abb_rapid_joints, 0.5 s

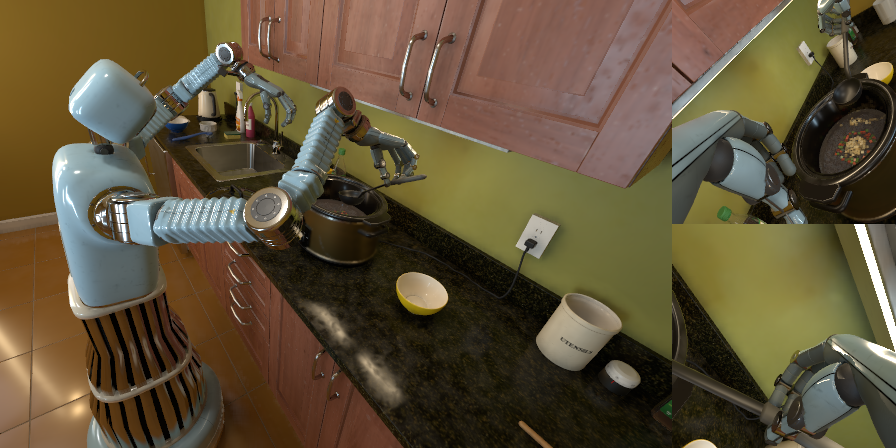R joints 89 75 -40 85 55 -90 16, 631 -381 356, 0 -41 -91, 100 -8 4, 16, tips 16 72 128, 25 105 127, 7 105 127, -11 106 122, -28 103 106. L joints 100 69 -44 86 103 -80 4, 555 115 384, 0 0 -100, -71 71 0, 46, tips 16 -58 127, 25 -120 127, 6 -121 127, -11 -121 123, -27 -124 106. Torso joints 372. Camera 25 -849 652, 58 63 -52, 78 -61 13
T_ROB_R: MoveAbsJ [89.5,74.9,-40.4,85.2,54.8,-90.3,15.6], vmax, fine, tool0;
T_ROB_R: g_MoveTo 16.2;
T_ROB_R: Set_thumb [15.9,72.2,127.8];
T_ROB_R: Set_index [25.0,104.7,127.3];
T_ROB_R: Set_middle [6.6,105.2,127.0];
T_ROB_R: Set_ring [-11.2,106.0,122.3];
T_ROB_R: Set_little [-27.7,102.8,106.5];
T_ROB_L: MoveAbsJ [100.0,68.6,-43.6,86.1,103.4,-80.2,3.6], vmax, fine, tool0;
T_ROB_L: g_MoveTo 45.6;
T_ROB_L: Set_thumb [16.4,-58.2,127.4];
T_ROB_L: Set_index [24.5,-120.0,127.3];
T_ROB_L: Set_middle [6.0,-120.6,127.1];
T_ROB_L: Set_ring [-11.3,-121.1,122.6];
T_ROB_L: Set_little [-27.4,-123.8,106.4];
Set_torso [371.7];

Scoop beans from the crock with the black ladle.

T_ROB_R: MoveAbsJ [96.8,64.6,-51.5,89.7,40.1,-100.4,13.2], vmax, fine, tool0;
T_ROB_R: g_MoveTo 1.6;
T_ROB_R: Set_thumb [17.1,87.0,122.8];
T_ROB_R: Set_index [23.8,95.1,125.1];
T_ROB_R: Set_middle [6.4,99.7,125.9];
T_ROB_R: Set_ring [-11.2,104.0,122.1];
T_ROB_R: Set_little [-27.6,103.1,106.4];
T_ROB_L: MoveAbsJ [99.9,68.6,-43.6,86.1,103.5,-80.2,3.6], vmax, fine, tool0;
T_ROB_L: Set_thumb [16.5,-58.0,127.2];
T_ROB_L: Set_index [24.5,-120.1,127.3];
T_ROB_L: Set_middle [6.0,-120.8,127.1];
T_ROB_L: Set_ring [-11.3,-121.3,122.7];
T_ROB_L: Set_little [-27.3,-124.0,106.3];
